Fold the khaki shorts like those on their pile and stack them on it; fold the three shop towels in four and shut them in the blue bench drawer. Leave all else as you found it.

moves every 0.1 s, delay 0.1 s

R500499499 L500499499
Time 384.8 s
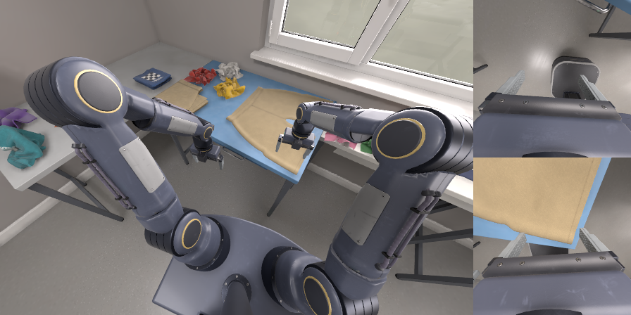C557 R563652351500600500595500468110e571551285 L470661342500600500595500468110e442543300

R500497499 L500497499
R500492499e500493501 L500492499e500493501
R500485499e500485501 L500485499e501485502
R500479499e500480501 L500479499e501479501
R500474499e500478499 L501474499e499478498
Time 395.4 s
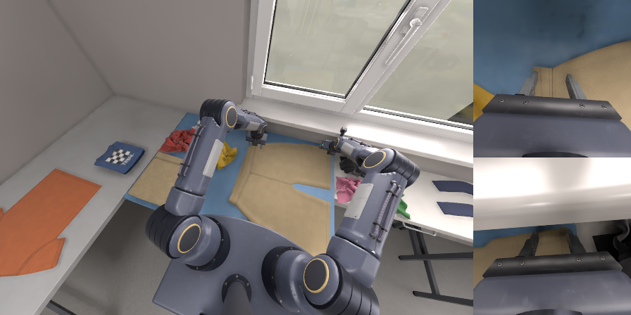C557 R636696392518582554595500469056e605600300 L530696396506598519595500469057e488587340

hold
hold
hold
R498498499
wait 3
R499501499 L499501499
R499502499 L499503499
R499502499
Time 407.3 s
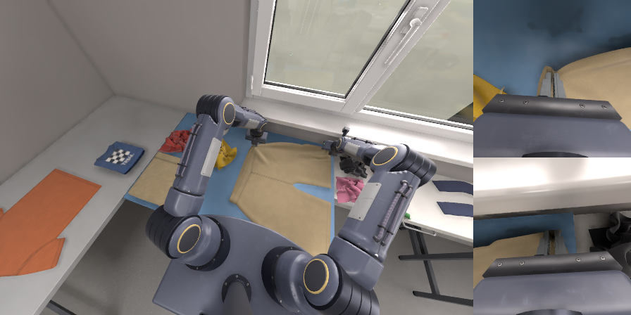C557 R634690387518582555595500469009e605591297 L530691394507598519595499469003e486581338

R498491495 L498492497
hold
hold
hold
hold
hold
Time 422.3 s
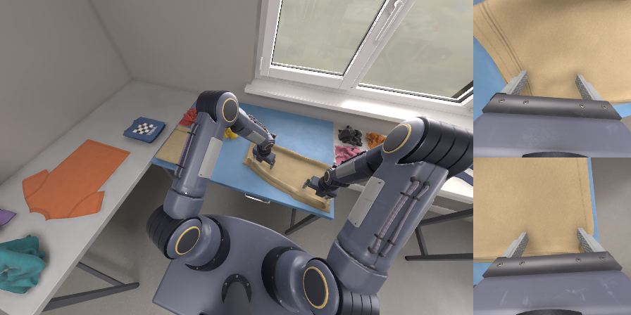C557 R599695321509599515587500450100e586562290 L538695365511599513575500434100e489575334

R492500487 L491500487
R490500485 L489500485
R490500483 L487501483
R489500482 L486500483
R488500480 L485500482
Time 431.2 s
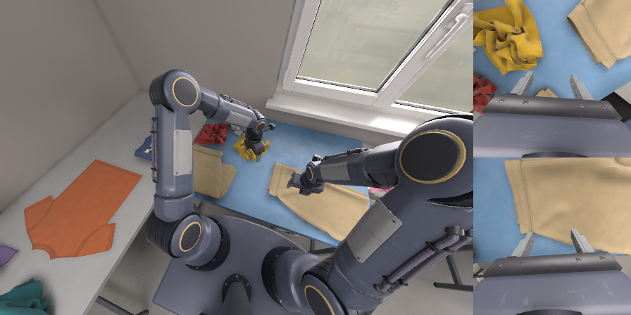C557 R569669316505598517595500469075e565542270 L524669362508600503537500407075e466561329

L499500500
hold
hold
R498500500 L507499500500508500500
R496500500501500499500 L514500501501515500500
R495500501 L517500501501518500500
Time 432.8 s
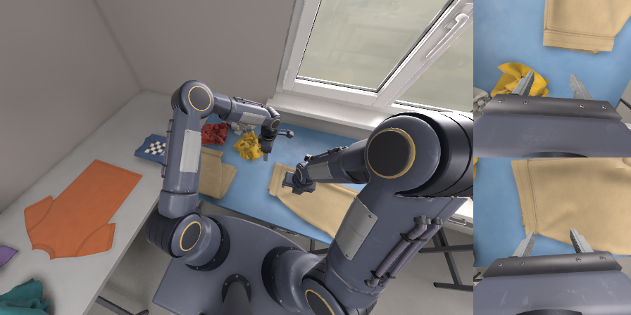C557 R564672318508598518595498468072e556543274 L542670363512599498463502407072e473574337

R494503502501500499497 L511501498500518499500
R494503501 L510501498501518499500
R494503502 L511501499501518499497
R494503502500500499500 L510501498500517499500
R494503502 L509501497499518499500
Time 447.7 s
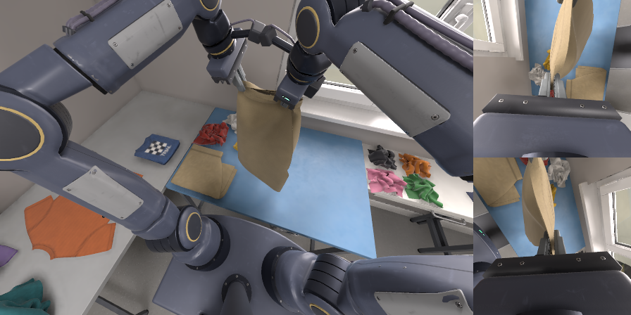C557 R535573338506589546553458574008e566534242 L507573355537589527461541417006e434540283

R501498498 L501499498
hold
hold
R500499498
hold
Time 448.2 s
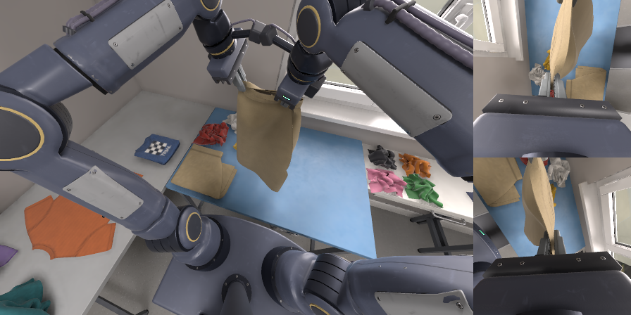C557 R535573338506589546553458574008e566534242 L507573354537589526461541417006e434540283

hold
B501506505
B502519517
B503534531
L494499501500499499500 B503547543
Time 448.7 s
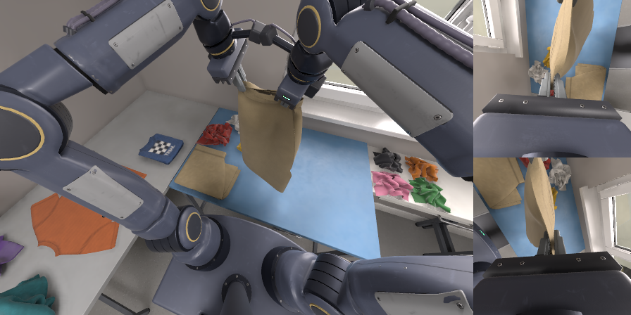C557 R535573338505589546554459574008e564534243 L507573355537589527461541418006e432540283

B504553548
L498499498 B504552547
B503546542
B502532530
B502517516
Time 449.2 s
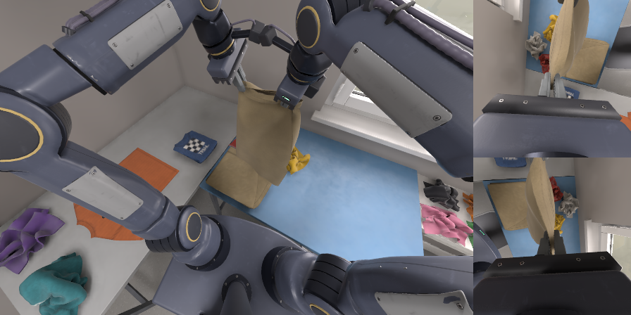C557 R535573338506589546553458574008e569534240 L507573354538589527462541417006e437539282

hold
hold
hold
hold
hold
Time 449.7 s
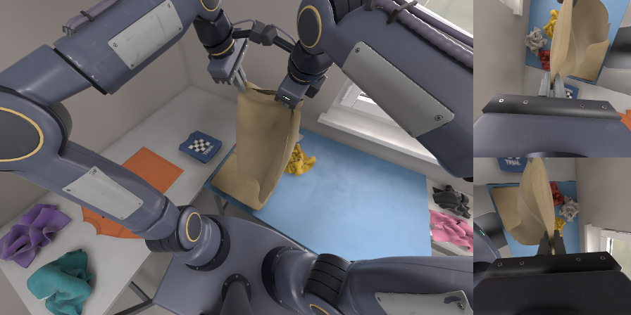C557 R535573338506589546553458574008e566534242 L507573354537589527462541417006e434540282

hold
hold
hold
hold
hold
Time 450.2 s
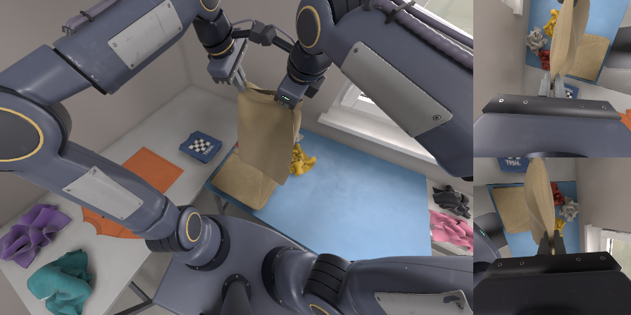C557 R535573338506589546553458574008e566534242 L507573354537589527462541417006e434540282

hold
hold
hold
hold
hold
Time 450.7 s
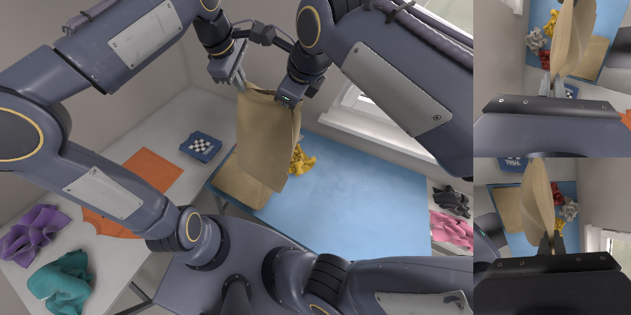C557 R535573338506589546553458574008e566534242 L507573354537589527462541417006e434540282

hold
hold
hold
hold
hold
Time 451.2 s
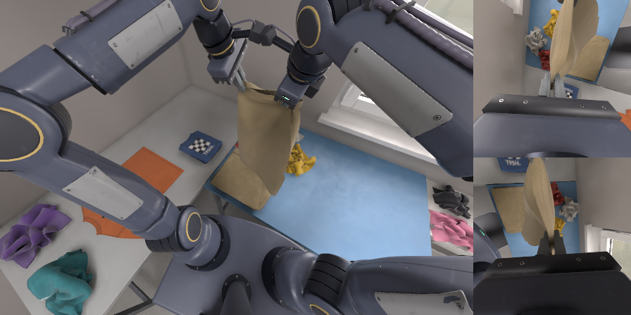C557 R535573338506589546553458574008e566534242 L507573354537589527462541417006e434540282

hold
hold
hold
hold
hold
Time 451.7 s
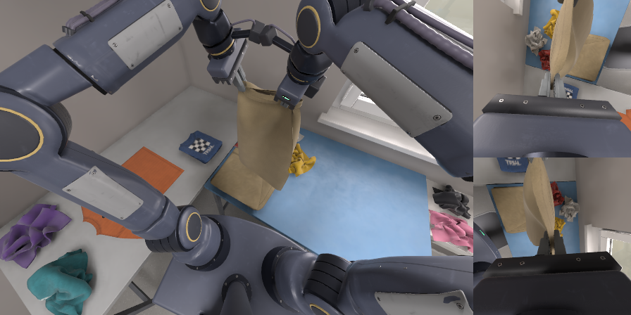C557 R535573338506589546553458574008e566534242 L507573354537589527462541417006e434540282

hold
hold
hold
hold
hold
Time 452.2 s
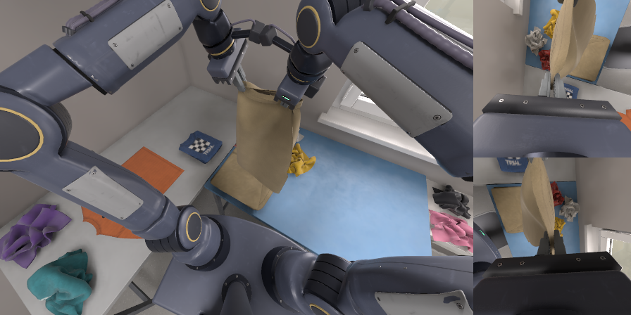C557 R535573338506589546553458574008e566534242 L507573354537589527462541417006e434540282

hold
hold
hold
hold
hold
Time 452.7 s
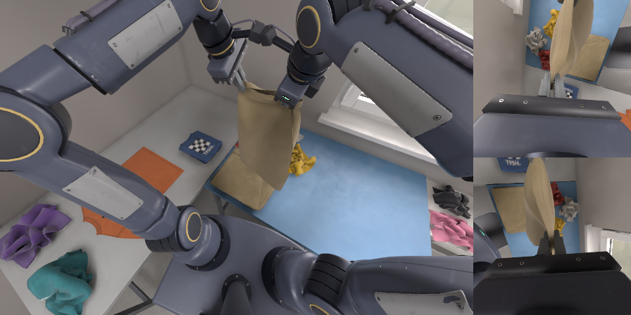C557 R535573338506589546553458574008e566534242 L507573354537589527462541417006e434540282

hold
hold
hold
hold
hold
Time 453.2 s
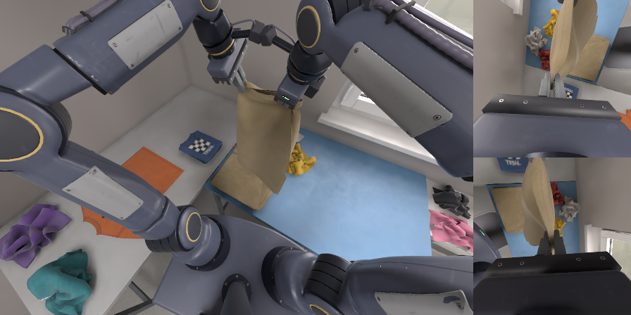C557 R535573338506589546553458574008e566534242 L507573354537589527462541417006e434540282

hold
hold
hold
hold
hold
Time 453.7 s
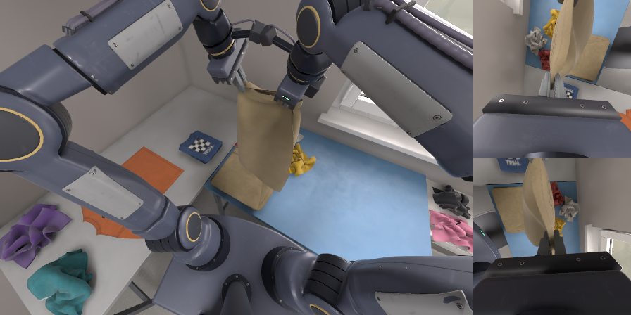C557 R535573338506589546553458574008e566534242 L507573354537589527462541417006e434540282

hold
hold
hold
hold
hold
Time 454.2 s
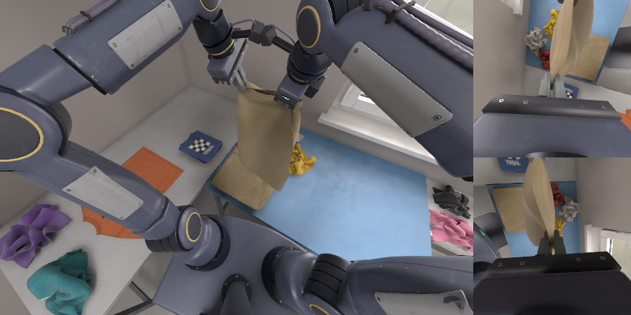C557 R535573338506589546553458574008e566534242 L507573354537589527462541417006e434540282

hold
hold
hold
hold
hold
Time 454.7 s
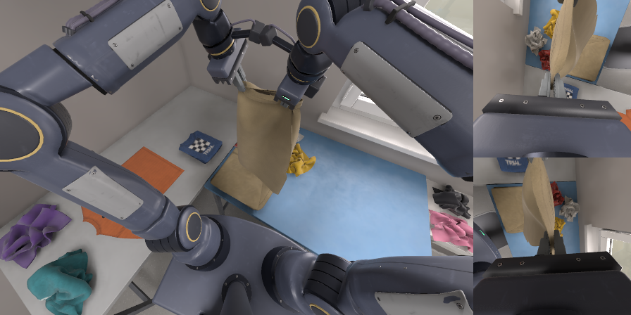C557 R535573338506589546553458574008e566534242 L507573354537589527462541417006e434540282

hold
hold
hold
hold
hold
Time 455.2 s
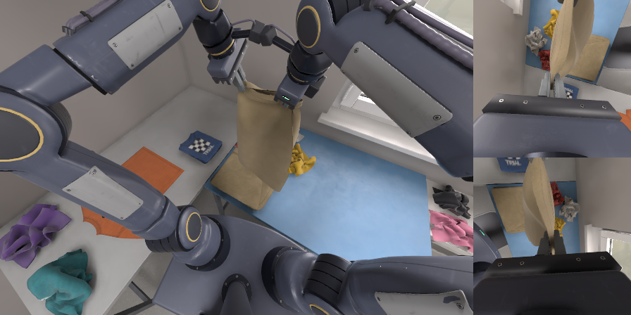C557 R535573338506589546553458574008e566534242 L507573354537589527462541417006e434540282

hold
hold
hold
R499499509 L499499510
R498500520 L498500520
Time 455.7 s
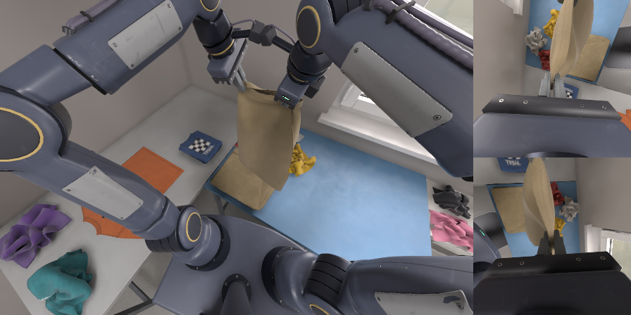C557 R535573340506589546553458574008e565534244 L507573356538589527462541417006e434540284

R497501526 L497501525
R497500524 L497500523
R497499520 L498499521
R498500518 L498499519
R498500517 L498500517
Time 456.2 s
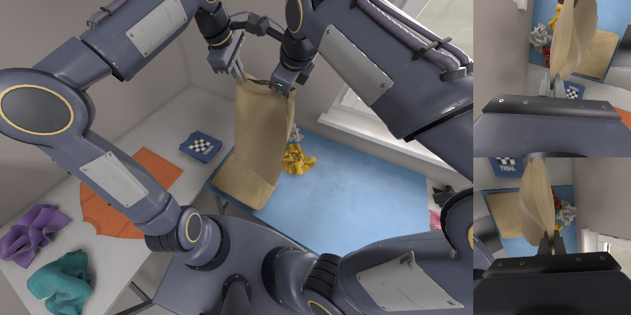C557 R533573352506589546553459574008e559536254 L505573369537589527462541417006e435543295

R498500517 L498501517501500500500
R498501515 L498501515
R499501513 L498501513
R499501511 L499501511
R499501509 L499502509
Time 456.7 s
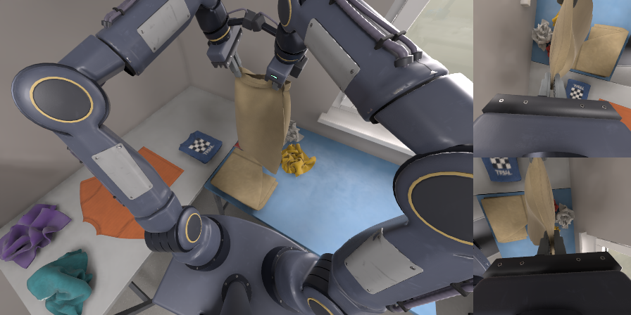C557 R532574361506589546553458574008e555538261 L504575377538589527462541417006e437545301

R499502507500500501500 L499501507
R500501505 L499501505
R500502503 L500502503
R500502501 L500502501
R500503499 L500503500
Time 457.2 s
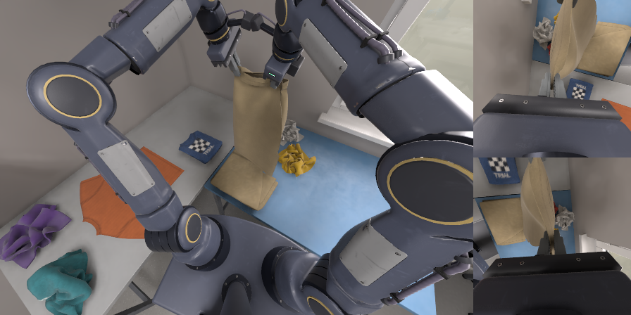C557 R532576364505589546554459574008e554539264 L504576380537589527462541417006e437546304

R501505498 L500505498
R500506497 L500507497
R500508496 L500508496
R499508496 L500508496
R499508496 L499508496
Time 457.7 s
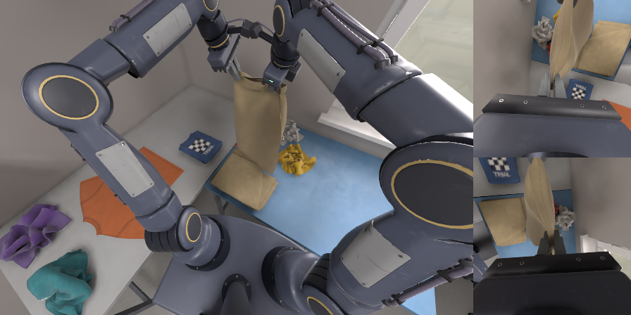C557 R531580363505589546554459574008e554539263 L504580380537589527462542417006e436546303

R498507494 L498507494
R497506492 L496506492499500500500
R495505488499500500500 L495505489
R494505486 L494506487499501501500
R493505485499499501500 L493505484499501501500
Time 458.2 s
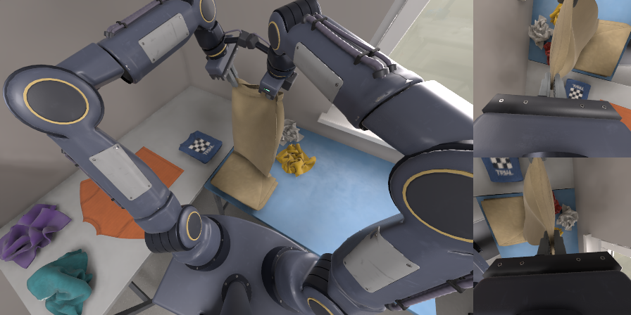C557 R529584359505589545554460574008e555537260 L501584376537589526461540417006e434544297

R492505484498499502500 L492505483498500501500
R491506483498499501500 L491506483498500501500
R492507483498499501500 L491507484498501502500
R492509484498499501500 L492508485498501502500
R493509485498499501500 L493509486497500501500
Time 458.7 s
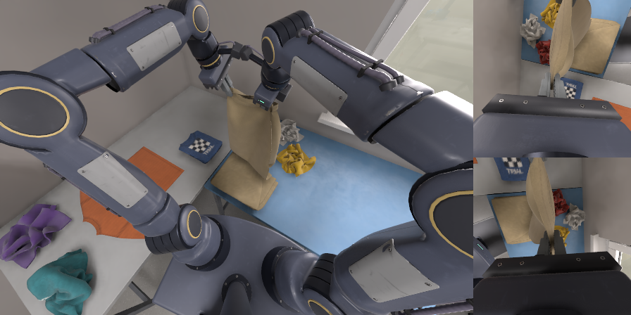C557 R524588351502591542554464576008e557536256 L496588368535591522459536416006e433542290

R493511485497499502500 L493511485497500501500
R493512485497500502500 L492512485497501502500
R492513485497500502500 L492513485497501502500
R492514484497499502500 L492515484497501502500
R492515484496498502500 L492516484497500502500
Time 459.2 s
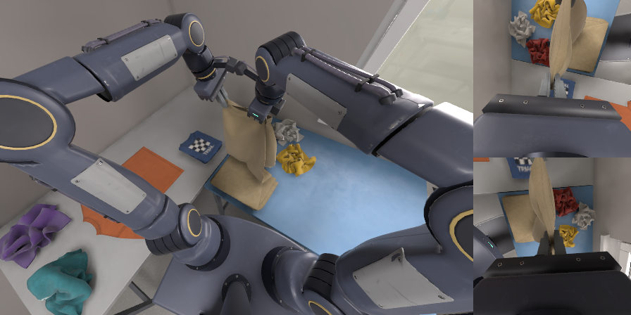C557 R520596344499593537554469578008e558536253 L492596361533593517457531415006e432540283

R492516484496499502500 L492516484496501502500
R492518484496499502500 L492517484496501502500
R492516485497499502500 L492517485496501503500
R496510489498499501500 L495510490
R499503495
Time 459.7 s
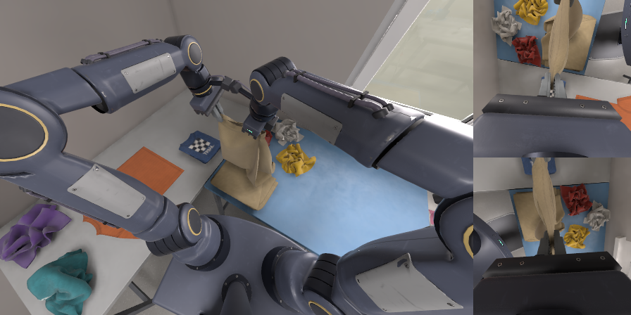C557 R516604337495595532554476581007e558535253 L488604354530595511455524414006e433539280

L500499498
hold
hold
hold
hold
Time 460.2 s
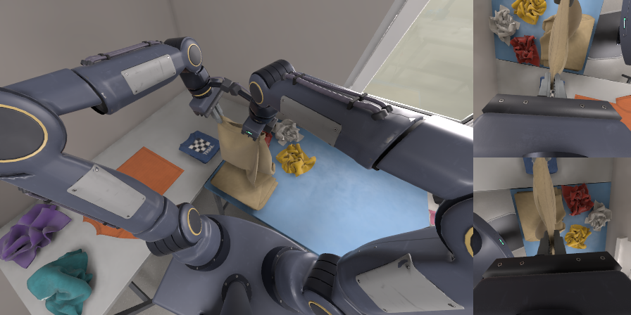C557 R516604337495595531553476581007e558535252 L488604354530595511455524414006e433539279

hold
hold
hold
hold
hold
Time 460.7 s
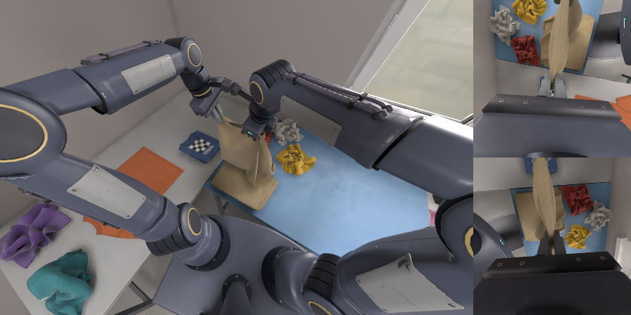C557 R516604337495595531553476581007e558535252 L488604354530595511455524414006e433539279

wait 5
R496501491499500501500e497499495 L496502491
R491504483498500501500 L492504483499500501500
R489505479 L489505480498500501500
R490505480499499501500 L489506481
R491507481498499501500 L490507481498500501500
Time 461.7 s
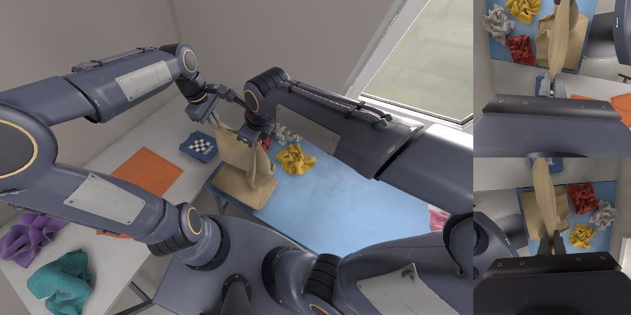C557 R512606331494595530553478582007e558535250 L484606348529595509455522414006e434538274

R491508481498500501500 L491507481
R490507482498500501500 L490508482498501501500
R490508482498499501500 L490508482498501501500
R491509483498499501500 L491509483498500502500
R492509483 L492509483e508498486
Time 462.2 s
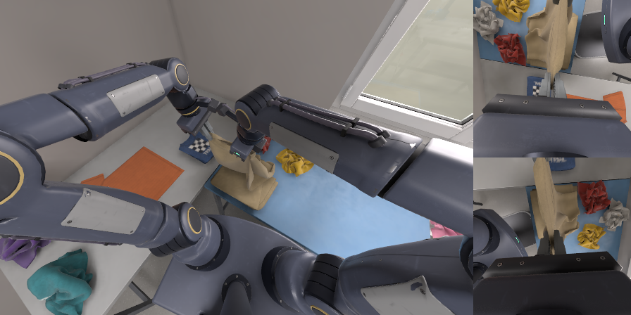C557 R507612321492596526553482583007e558534247 L479612338527596506454518413006e437537263

R492509484498500502500 L492510484498501501500e508499487
R492510484 L492510484498501501500e506500490
R492512484498499501500 L492511485498501501500
R492512485498499501500 L492512485498500502500
R493514485498499501500 L492514485498500502500
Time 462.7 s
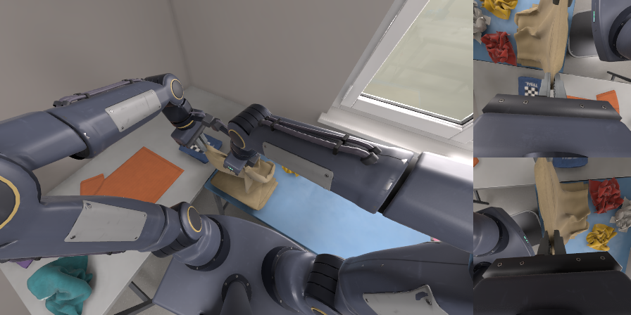C557 R502618314490597523553486584007e558534246 L474618330525597502452514413006e440537257

R493514486498499502500 L492514486498501501500
R493514486498500502500 L493515487498501501500
R493515487498500501500 L493516487498500502500
R493517487498499501500 L493517487498500502500
R494516488498499501500 L494515488498501501500
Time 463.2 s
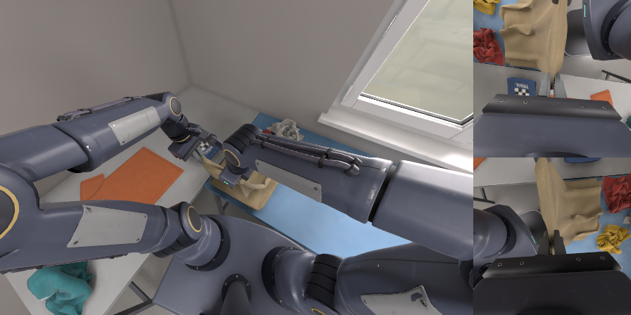C557 R498626307487597519552490585007e555534247 L470627323523597498451510413006e441537255

R497510492 L497509492
R500502496499500501500 L499503497499500501500
R501499498
L501499499
hold
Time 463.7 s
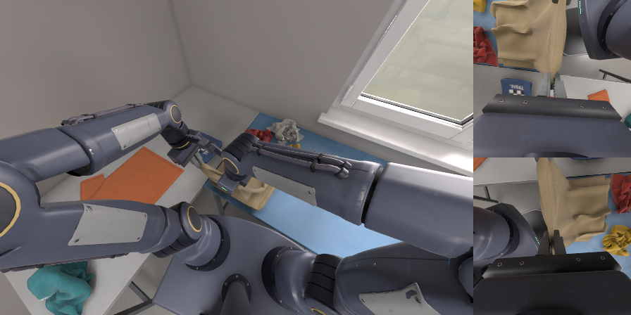C557 R497629305486597518552492585007e555534247 L469629322522598497451508413006e441537255

hold
hold
hold
R497494492 L497494492
R494489486 L493489485
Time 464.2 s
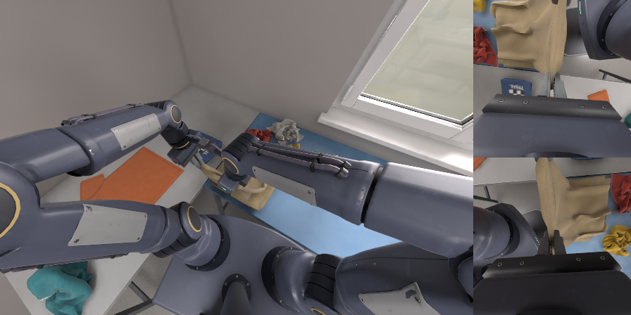C557 R497628304487598518552492585007e555534246 L469628320522598497451508413006e442537253

R493489483 L493489483
R494491485 L494491486
R496494489 L496494490e509502485
R497495492 L497496492500500500500e508502489
R498497494 L498497494
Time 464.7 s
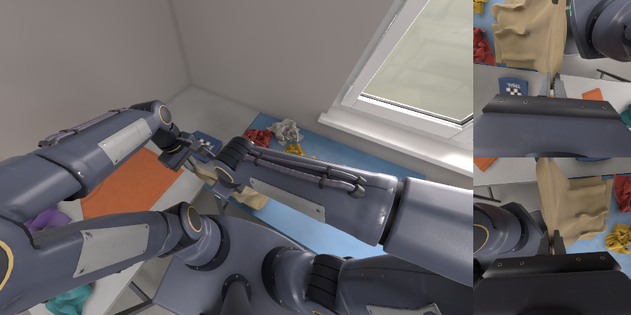C557 R493624298487597518552492585007e557534243 L466624314522597497451509413006e446538243

R499498496 L498498496
R500501499 L500501499
R502503501 L502503501499500501500
R503507504498499501500 L503506503498501501500
R505509506497499502500 L504509506498501501500
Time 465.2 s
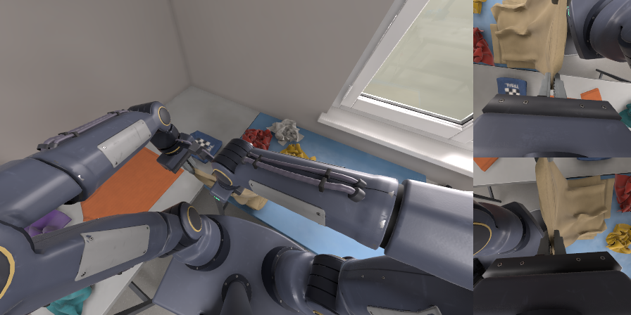C557 R494626298486598517552493585007e556534244 L466626314521598496450507414006e446538245

R506512508497500502500 L506513509498500501500
R507515510497500502500 L507515510497500502500
R508518513497499502500 L507518512496501503500
R509518514497499502500 L508518514497501502500
R506511508 L506511509
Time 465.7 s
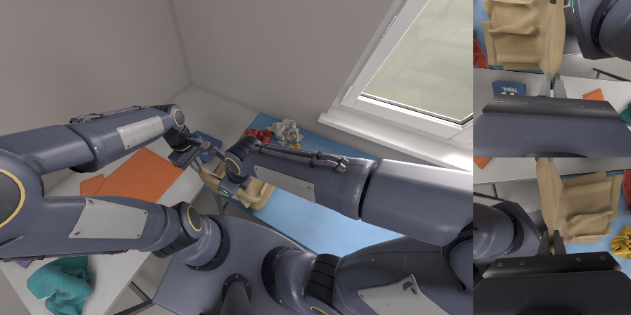C557 R497634304482598511551500586007e555535251 L469634320518598490449500414006e439537262

R503504502 L503503503
L501499499500500501500
hold
L500499499500500500500
hold
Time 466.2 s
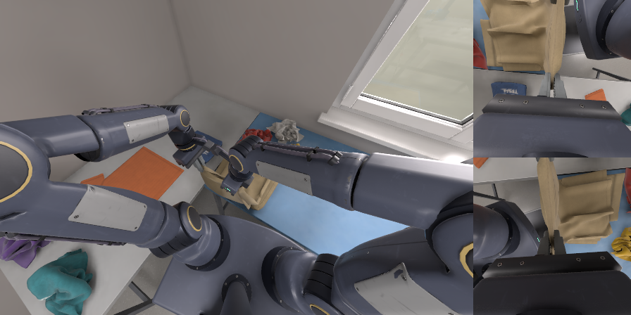C557 R498635305482598511551500586007e555535252 L470635321518598489449500414006e438537264

hold
hold
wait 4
R506502507498499501500 L506502507498501501500
R511504516496499502500 L511504516496501503500
R513506521495499503500 L513506520495501503500
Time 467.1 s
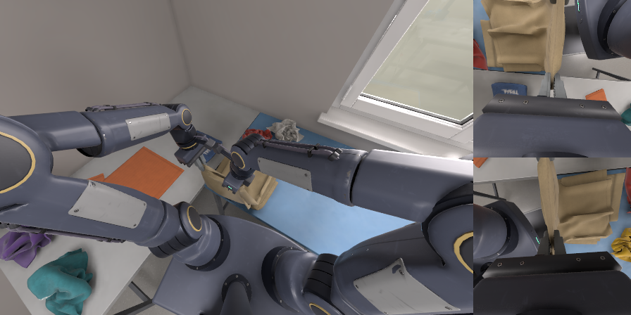C557 R500636308481598508550503586007e555536255 L472636325516598487448497414006e435538272

R513507520495498503500e502505519 L514507520495501503500
R513507517495498503500e501505519 L513507518496501503500
R512507517495499503500 L512507517496501503500
R512508517496499503500 L512508517495501503500
R512508516496499503500 L511508517496501503500
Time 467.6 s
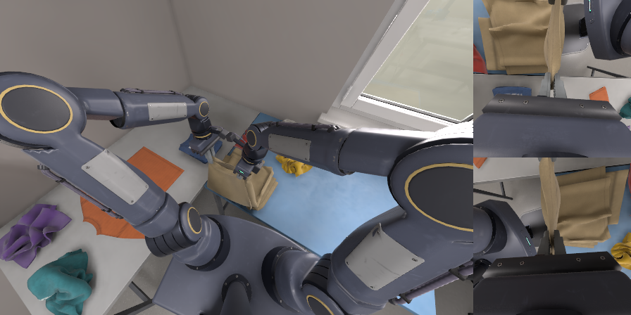C557 R506640318476597499548513587007e556539264 L478640334511597478447487416006e430543291

R511509516495499503500 L511509516496501503500
R511509516495499503500 L510509515496502503500
R510509515496499503500 L510509515496502502500
R510510515496499503500 L510510515496501502500
R510511515496499503500 L510511514495501503500
